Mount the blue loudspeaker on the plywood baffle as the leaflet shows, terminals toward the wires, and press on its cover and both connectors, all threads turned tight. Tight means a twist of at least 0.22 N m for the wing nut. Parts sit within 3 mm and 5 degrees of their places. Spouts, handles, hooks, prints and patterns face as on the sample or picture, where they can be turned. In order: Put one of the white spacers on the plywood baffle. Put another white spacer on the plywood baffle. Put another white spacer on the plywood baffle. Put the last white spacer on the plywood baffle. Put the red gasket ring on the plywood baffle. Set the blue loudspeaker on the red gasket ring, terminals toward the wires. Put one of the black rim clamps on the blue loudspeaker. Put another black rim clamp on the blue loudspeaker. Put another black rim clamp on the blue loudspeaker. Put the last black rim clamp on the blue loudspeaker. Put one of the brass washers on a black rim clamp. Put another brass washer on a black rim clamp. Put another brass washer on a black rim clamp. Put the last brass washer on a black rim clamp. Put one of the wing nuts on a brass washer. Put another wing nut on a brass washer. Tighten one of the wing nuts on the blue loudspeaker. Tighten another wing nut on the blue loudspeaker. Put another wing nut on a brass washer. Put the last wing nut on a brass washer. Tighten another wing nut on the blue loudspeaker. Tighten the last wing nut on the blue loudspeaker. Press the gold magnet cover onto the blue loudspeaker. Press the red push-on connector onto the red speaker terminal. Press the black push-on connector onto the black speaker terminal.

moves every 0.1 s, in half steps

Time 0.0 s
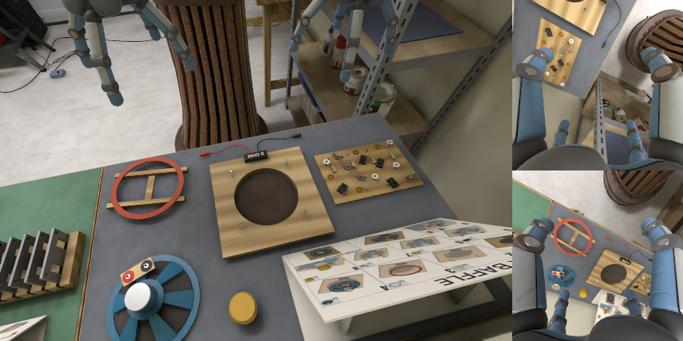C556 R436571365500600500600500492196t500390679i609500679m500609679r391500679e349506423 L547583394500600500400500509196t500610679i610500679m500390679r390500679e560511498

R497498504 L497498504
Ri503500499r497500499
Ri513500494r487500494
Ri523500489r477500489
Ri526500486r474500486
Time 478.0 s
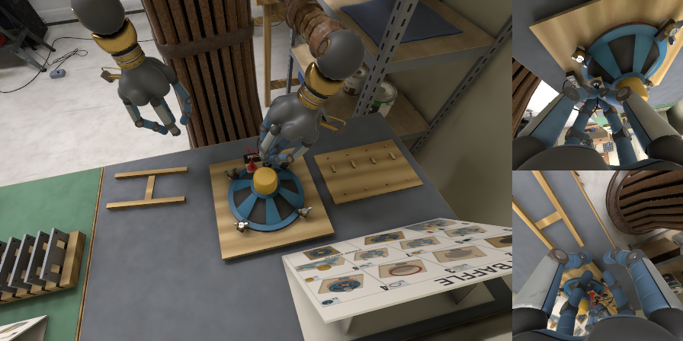C556 R439618367517598496588487547036t500472679i528500679m500528679r473500679e374560459 L503627347455589490563523426004t500511679i511500679m501488679r487501679e520571456

hold
hold
hold
L499506502t500486492i480500488m499522487r519499489
L499510502t500485491i479500487m499523486r520499487
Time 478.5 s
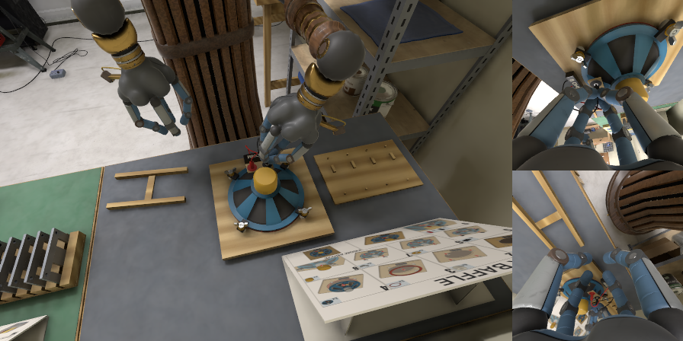C556 R439618367517598496588487547036t500472679i528500679m500528679r473500679e374560459 L503628347455589490563523426003t500511679i511499679m501488680r487501679e520571456

L497512503
L497512503i479501487
L497512503
hold
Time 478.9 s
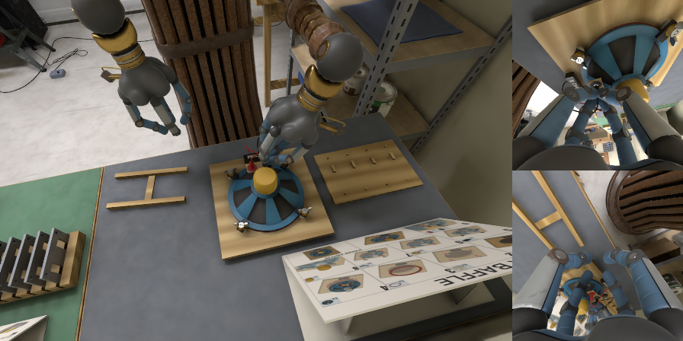C556 R439618367517598496588487547036t500472679i528500679m500528679r473500679e374560459 L503628347455589490563523426003t500510679i511499678m500488680r487501678e520571456

hold
hold
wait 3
L497514503
L497520503
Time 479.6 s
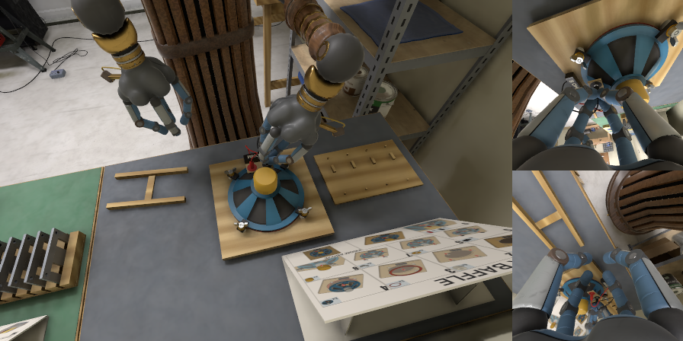C556 R439618367517598496588487547036t500472679i528500679m500528679r473500679e374560459 L503629347455589490563523426003t500510679i511499678m500488680r487501678e520571456

L497522503
L497520503
L495524503
L495528503
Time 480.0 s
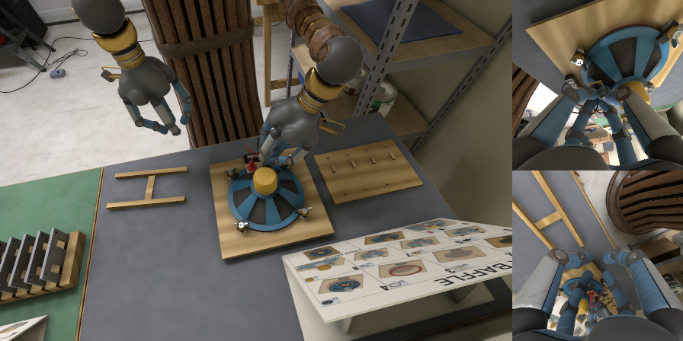C556 R439618367517598496588487547036t500472679i528500679m500528679r473500679e374560459 L503630347455589490562523425003t500510678i510499678m500487680r487501678e520571456

hold
hold
L497512503t500482489i475501483m500529481r526499484
L499498504t500477485i468501476m500535474r532499477
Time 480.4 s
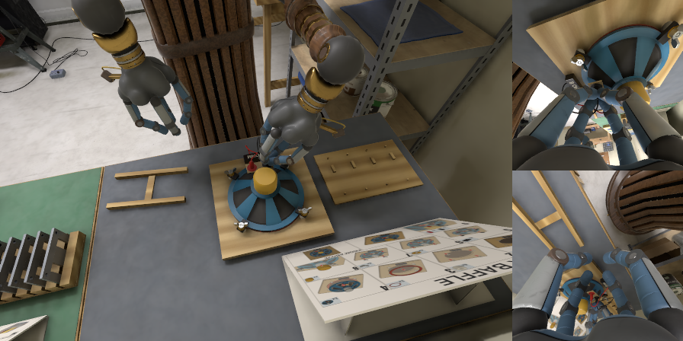C556 R439618367517598496588487547036t500472679i528500679m500528679r473500679e374560459 L503629347455589490563524426003t500510679i510499678m501488679r487501678e520571456

L499496502t500485489i478501483m500525482r523499484
Lt500501497i497501495m499505494r505499495
L499498504t500512500i511501500m499491499r491499500
Lt500513501i513501501m499489500r489498501
